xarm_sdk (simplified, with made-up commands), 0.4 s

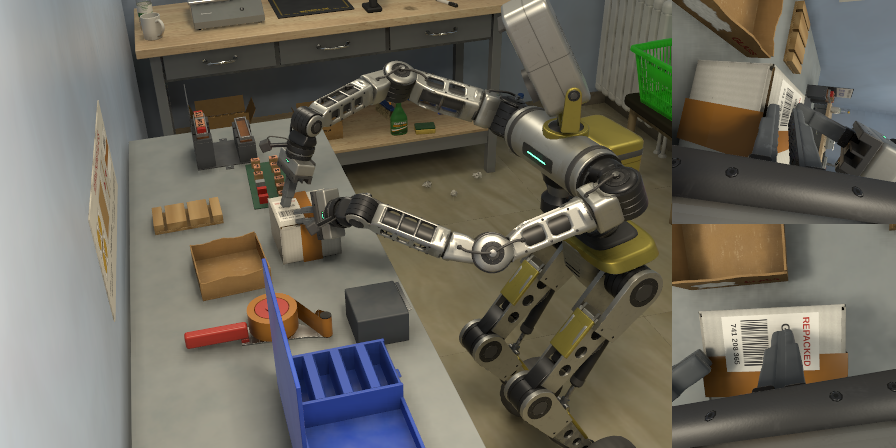R 642 -263 122, 35 1 -94, 5 -100 1, 0. L 634 -174 127, 42 -82 -39, -6 -45 89, 12. Base. Camera 1102 1400 1096, -28 -81 -52, -93 36 -6
right.set_servo_cartesian([642.1, -262.9, 121.8, 179.6, -20.3, 3.3])
right.set_gripper_position(0)
left.set_servo_cartesian([634.4, -173.6, 126.5, 113.3, -13.5, 21.2])
left.set_gripper_position(89)
base.move(0.0, 0.0, 0.0)

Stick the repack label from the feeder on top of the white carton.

right.set_servo_cartesian([641.8, -222.2, 114.3, 180.1, -19.9, 3.4])
left.set_servo_cartesian([635.7, -174.0, 121.7, 113.8, -13.3, 21.2])
left.set_gripper_position(95)
base.move(0.0, 0.1, 0.0)
